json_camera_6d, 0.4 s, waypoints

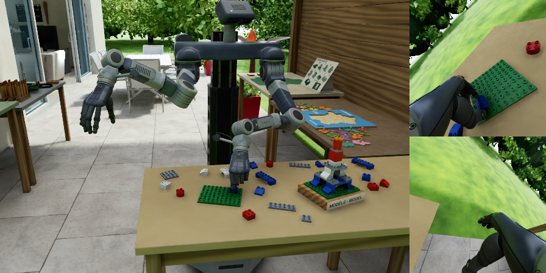R -350 -40 1113, -1 94 33, -29 32 -90, 96, tips 15 -12 123, 21 106 124, 4 106 125, -13 107 122, -28 104 102. L 115 197 1254, -1 95 32, 19 -31 93, 15, tips 15 -26 124, 15 -66 125, 7 -46 63, -10 -43 56, -22 -41 51. Base. Camera 632, 0 -94 -33
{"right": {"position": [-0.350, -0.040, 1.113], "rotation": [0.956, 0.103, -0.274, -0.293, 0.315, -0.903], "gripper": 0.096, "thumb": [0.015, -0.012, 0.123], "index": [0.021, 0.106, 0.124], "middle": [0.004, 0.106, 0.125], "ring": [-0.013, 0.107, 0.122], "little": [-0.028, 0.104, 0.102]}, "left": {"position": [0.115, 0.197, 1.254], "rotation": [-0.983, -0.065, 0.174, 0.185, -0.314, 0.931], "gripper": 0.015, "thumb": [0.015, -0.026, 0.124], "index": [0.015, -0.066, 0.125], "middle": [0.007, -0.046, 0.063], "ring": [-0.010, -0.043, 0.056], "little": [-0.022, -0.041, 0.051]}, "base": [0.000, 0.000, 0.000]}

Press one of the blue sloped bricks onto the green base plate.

{"right": {"position": [-0.350, -0.039, 1.112], "rotation": [0.956, 0.103, -0.274, -0.293, 0.315, -0.903], "gripper": 0.096, "thumb": [0.015, -0.012, 0.123], "index": [0.021, 0.106, 0.124], "middle": [0.004, 0.106, 0.125], "ring": [-0.013, 0.107, 0.122], "little": [-0.028, 0.104, 0.102]}, "left": {"position": [0.115, 0.200, 1.255], "rotation": [-0.983, -0.060, 0.173, 0.183, -0.325, 0.928], "gripper": 0.018, "thumb": [0.015, -0.023, 0.124], "index": [0.015, -0.069, 0.125], "middle": [0.007, -0.046, 0.063], "ring": [-0.010, -0.043, 0.056], "little": [-0.021, -0.041, 0.051]}, "base": [0.000, 0.000, 0.000]}
